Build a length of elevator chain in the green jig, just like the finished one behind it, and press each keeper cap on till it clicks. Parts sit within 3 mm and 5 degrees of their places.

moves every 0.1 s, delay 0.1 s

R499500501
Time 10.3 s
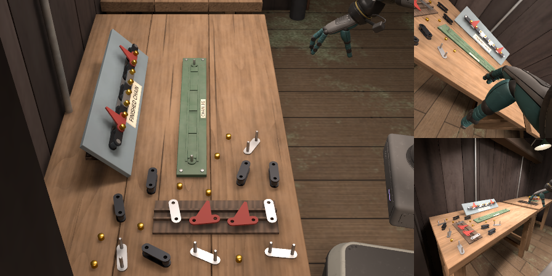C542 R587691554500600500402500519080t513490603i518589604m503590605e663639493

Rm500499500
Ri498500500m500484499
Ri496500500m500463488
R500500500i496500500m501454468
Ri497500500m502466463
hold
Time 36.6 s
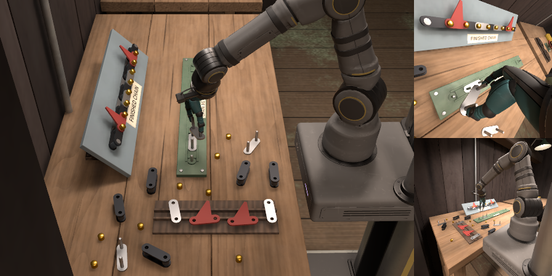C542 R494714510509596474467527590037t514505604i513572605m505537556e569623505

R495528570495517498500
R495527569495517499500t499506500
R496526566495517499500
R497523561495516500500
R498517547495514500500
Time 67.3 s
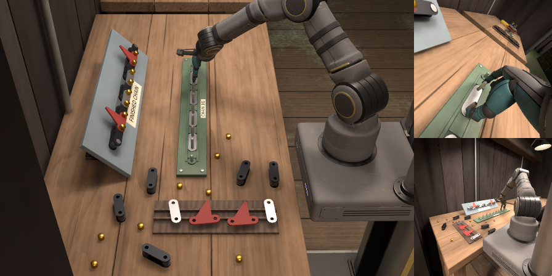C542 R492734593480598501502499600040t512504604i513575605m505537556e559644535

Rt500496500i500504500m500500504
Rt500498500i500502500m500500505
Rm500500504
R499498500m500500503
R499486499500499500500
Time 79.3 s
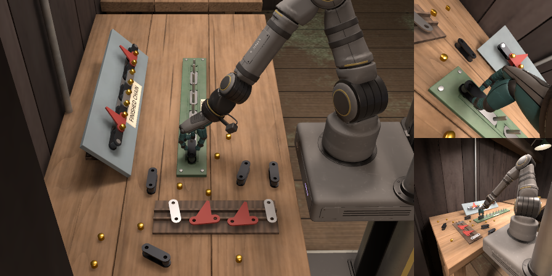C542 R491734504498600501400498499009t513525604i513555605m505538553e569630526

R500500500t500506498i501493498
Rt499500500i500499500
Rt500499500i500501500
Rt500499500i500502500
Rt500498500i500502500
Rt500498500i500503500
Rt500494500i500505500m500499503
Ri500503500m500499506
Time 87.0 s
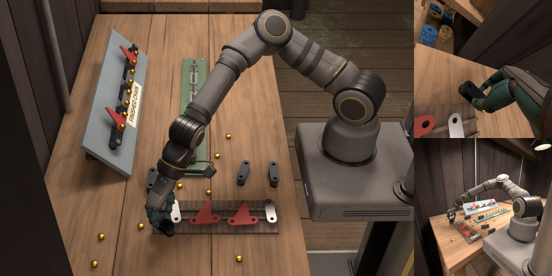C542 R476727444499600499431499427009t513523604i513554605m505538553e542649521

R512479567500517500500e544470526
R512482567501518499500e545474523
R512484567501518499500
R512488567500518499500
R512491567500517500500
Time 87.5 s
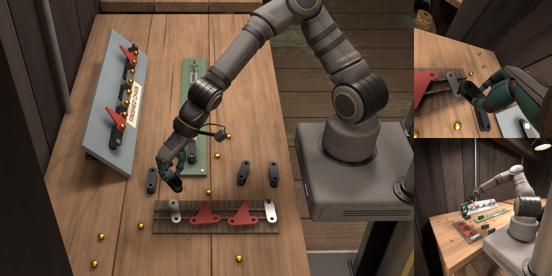C542 R481720472499600500416499446009t513523604i513554605m505538553e561638530

R512495567500517500500
R511498567501517500500
R511502567500518499500e533494510
R511505567501518499500e529497510
R512508567500518500500e526499509
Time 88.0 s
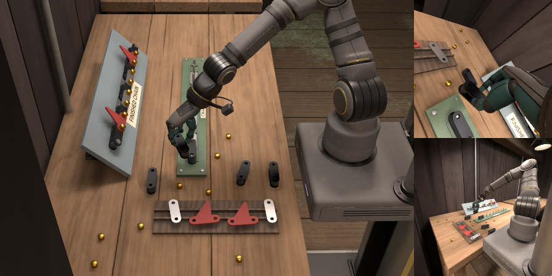C542 R486718499499600500405499469009t513523604i513554605m505538553e575634535

R511509566500517500500
R511509563500517500500
R510508558501517500500
R508506546501515500500
R505503532501512500500
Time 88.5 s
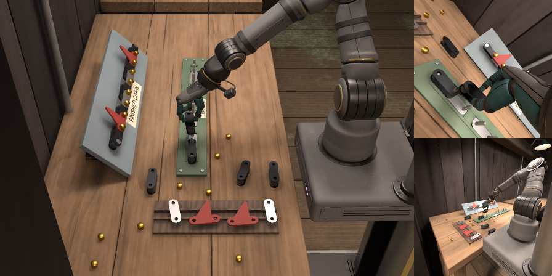C542 R490722524499600500400499492009t513523604i513554605m505538553e583634536

R502501517
R501500508
hold
hold
hold
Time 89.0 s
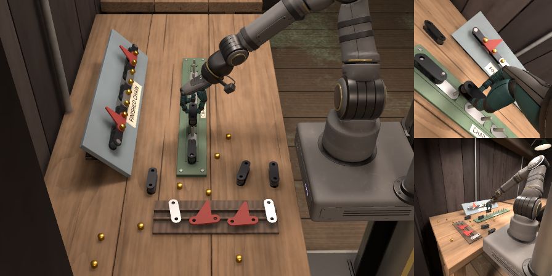C542 R491723530499600501400499500009t513523604i513554605m505538553e583633535

hold
hold
R499500499
R499501499
hold
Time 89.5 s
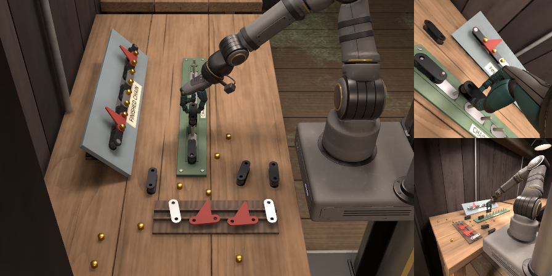C542 R491723530499600501400499500009t513523604i513554605m505538553e583633535

R499500499
hold
hold
R499501500
R499503500499500500500
R499504500
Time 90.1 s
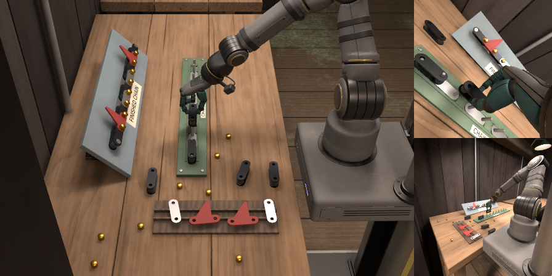C542 R491723530499600501400499500009t513523604i513554605m505538553e582632535

R500505500
R500505500
R500506500
hold
hold
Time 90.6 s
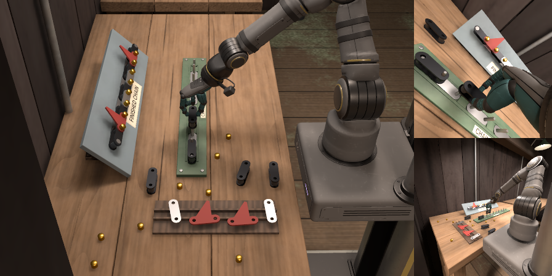C542 R491725530499600500400499500009t513523604i513554605m505538553e581633535

hold
hold
R500506499t499513496m500500499
R500513500
R499518500
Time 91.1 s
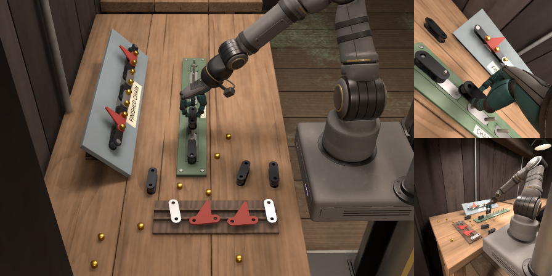C542 R491726530499600500400499500009t513524604i513554605m505538553e580633535

R499518500
R499514500
R500510500t502513496
hold
hold
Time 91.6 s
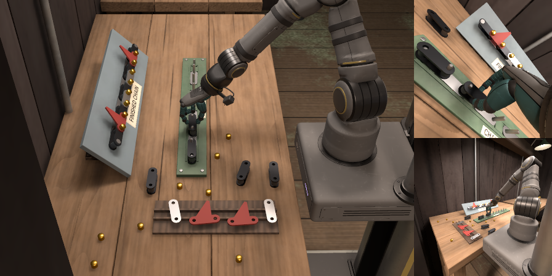C542 R491733530499600500400499500009t511524604i513554605m506538552e574632531

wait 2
R500500500t501510498i502490498
Rt500503499i500497499
Rt500499500i500500499
Rt500499500i500501500
Rt500498500i500502500
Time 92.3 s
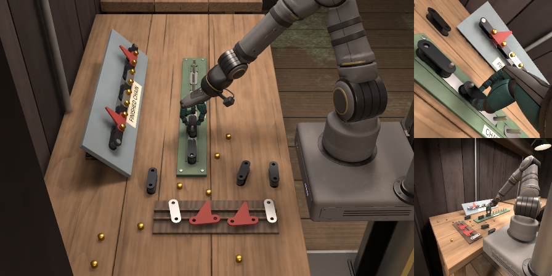C542 R491733530499600500400499500011t512522604i513555605m506538552e573632530

Rt500498500i500502500
Rt500495500i500505500m500500502
Rt501496500i500505500m500499505
Rt501497500i500504500m500499507
Rt501498500m500499506
Ri500501500m500500505
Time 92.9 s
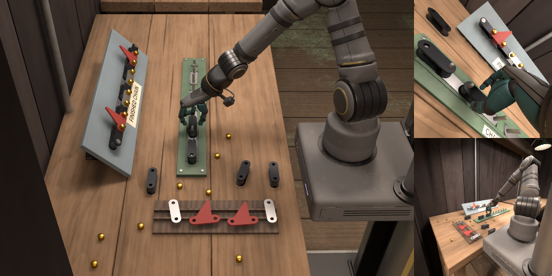C542 R491733530499600500400499500019t512517604i513561605m506536557e573632530

R499496500
R499490500
R499482500e520504513
R500476500e524504514
R500476500e522504512
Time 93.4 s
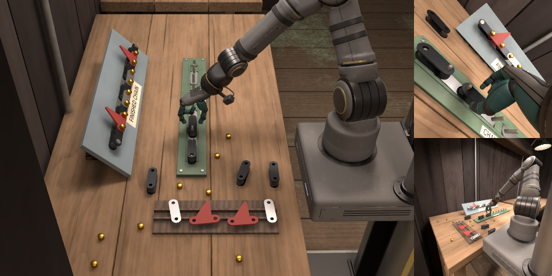C542 R491730530499600500400499501020t513516604i513562605m506536562e578633533

R500479500e518502508
R500487500e511501505
Re505501502
hold
R499499500
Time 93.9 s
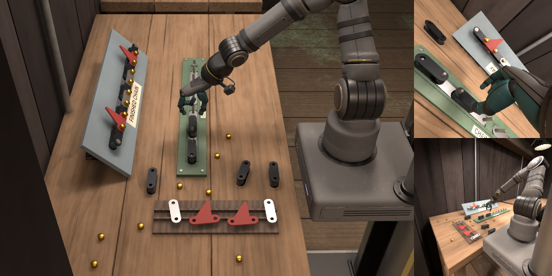C542 R491724530499600500400499500020t513516604i513562605m506536562e583633536

hold
hold
B500498500
B499490500
B498479500
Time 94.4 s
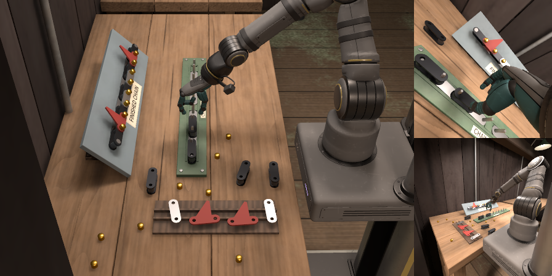C542 R491723530499600500400499500020t513516604i513562605m506536562e583633536

B498468499
B497458499
B497449499
B496441499
B496435498
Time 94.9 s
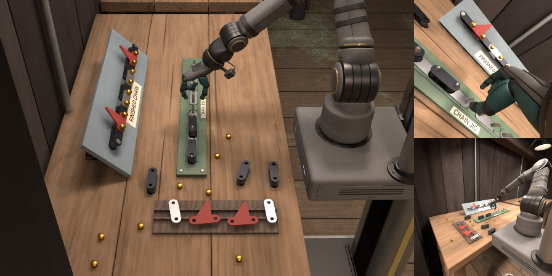C542 R492723553499600500400499501020t513516604i513562605m506536562e584633559

B495430498
B495428499
B495428499
B495430498
B496433498
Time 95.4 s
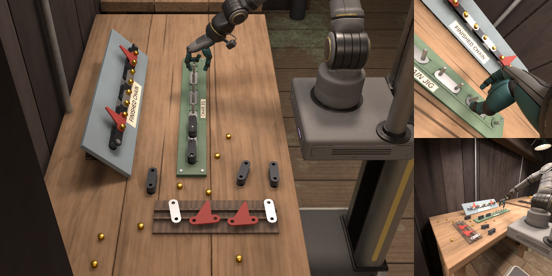C542 R495723590499600500400499501020t513516604i513562605m506536562e586633595

B496438499
B497445499
B497454499
B498463499
B498474500
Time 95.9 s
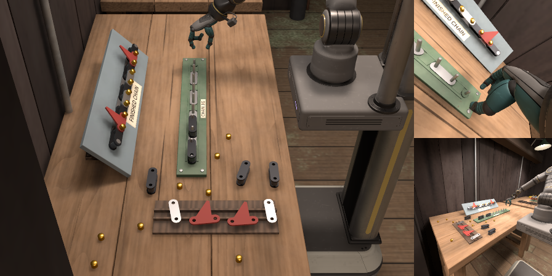C542 R496723617499600500400499502020t513516604i513562605m506536562e588633622

B499485500
hold
hold
hold
hold
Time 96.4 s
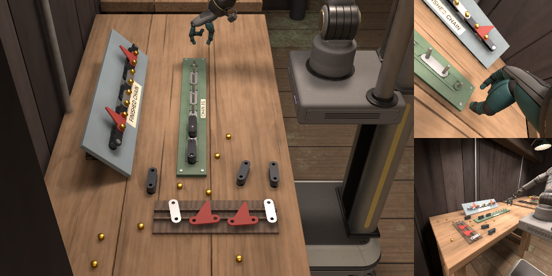C542 R497723620499600500400499502020t513516604i513562605m506536562e588633625

hold
R498495492499500500500t500499500i500501500
R495491482498500500500
R492490465497500500500
R488493450496500500500
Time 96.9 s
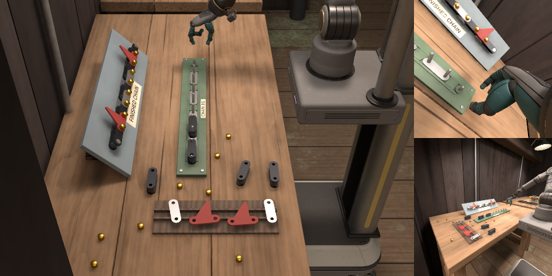C542 R496722618499600499400499502021t513516604i513563605m506536562e588633624

R486496439495500500500
R485498434495500500500
R485499433495500500500e473489462
R484499433495500500500e474492463
R484499432495500500500e475496466
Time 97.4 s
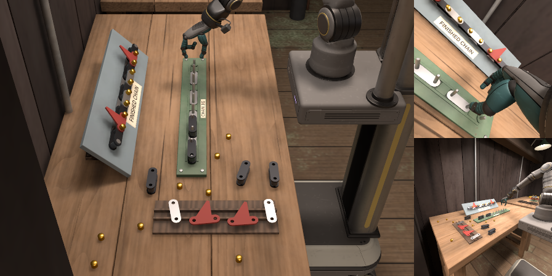C542 R490721593499600492400500502021t513516604i513563605m506536562e579627611

R484499432495500500500e475499469
R485500432495500500500e475502472
R485500433495500500500e474505476
R485500433495501500500e473508479
R485500433495501500500e473511481
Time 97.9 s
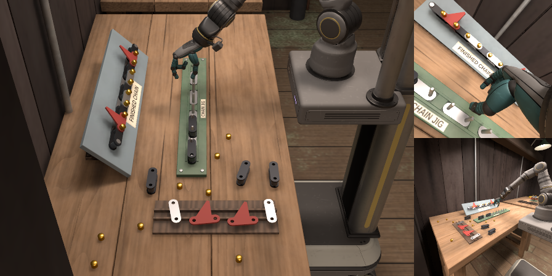C542 R484720565500599486400500502022t513516604i513563605m506536562e569627599

R485500433495500500500e471514481
R485500433495500501500e471516480
R484499433495500501500
R484499433495500501500
R485499433495500500500
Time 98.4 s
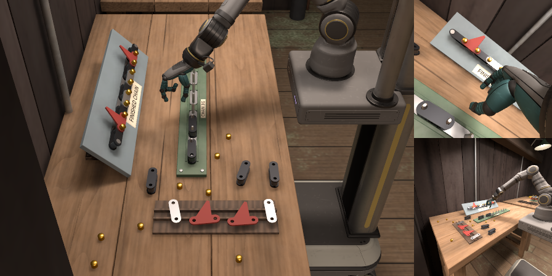C542 R478720538499598479400500503022t513516604i513563605m506536562e557632592

R485500433495500500500
R485500433495500500500
R485501433495500501500e475531467
R485503433495500501500e477535464
R485508434495501501500e480540461
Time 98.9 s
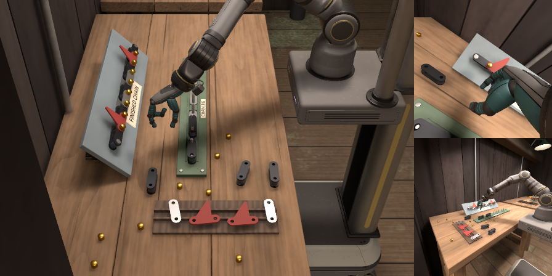C542 R471721510500596473400500503022t513516604i513563605m506536562e546642580

R486518438495501500500
R487526444495501500500
R490528456496500501500
R492523469496500501500
R495514484
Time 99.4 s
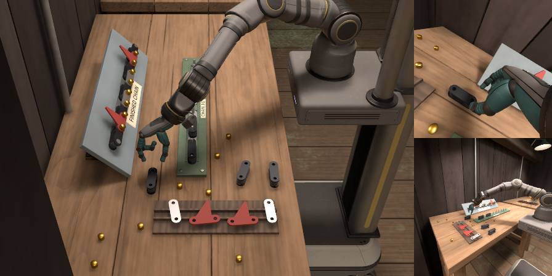C542 R466729487500595468400501504022t513516604i513563605m506536562e539660564

R497506494
hold
R500499500
hold
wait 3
R500498502
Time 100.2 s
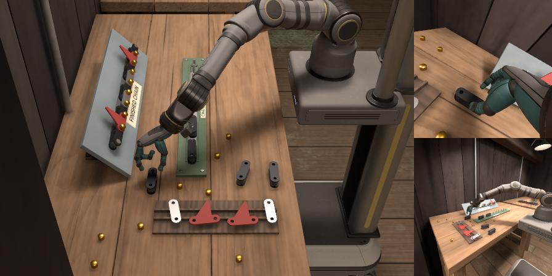C542 R465731484499594466400500504022t513516604i513563605m506536562e539665560

hold
hold
hold
R501506499
R501514497
R501518495500499500500
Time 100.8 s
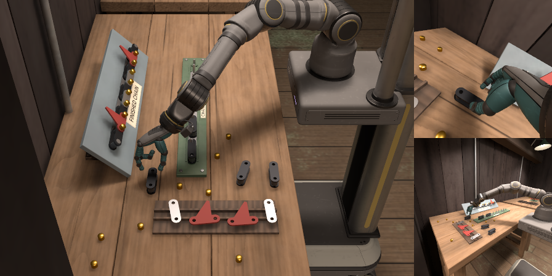C542 R465732484499594466400500504022t513516604i513563605m506536562e539664560

R500516495
R500511497t500504500i500496500
R500506499t500501500i500499500
R500503500t500505500i500496500
Rt500499500i500501500
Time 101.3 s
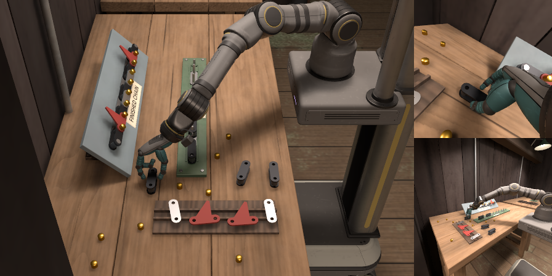C542 R466737482499594466400500503019t513518604i513561605m506536562e539668558

hold
Rt500501500i500497500
Rt500504500i500495500
hold
Rt500504500i500495500
Rt500503500i500495500
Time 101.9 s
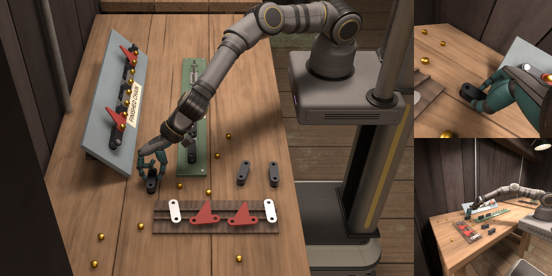C542 R465738482499594466400500503013t513521604i513557605m506536562e539669558

Rt500503500i500495500
Rt500501500i500497499
Rt500506499i501493498m500500499
Rt501511497i502488496m500500497
Rt501513496i502487496
Rt501514496i502487496m500500497
Rm500500497
Rt501513497
